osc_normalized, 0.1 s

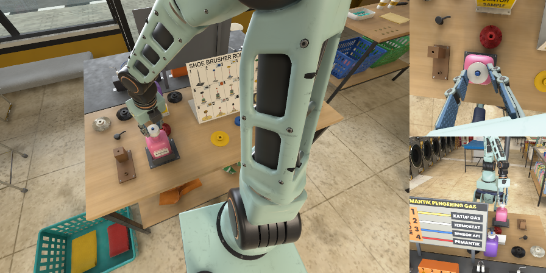R 423 217 993, 23 11 -97, 50 -87 2, 45. Camera -10 118 1503, 56 -14 -82, -23 -97 0

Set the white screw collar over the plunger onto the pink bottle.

[0.001, 0.000, -0.029, 0.000, 0.000, 0.000, 0.48]
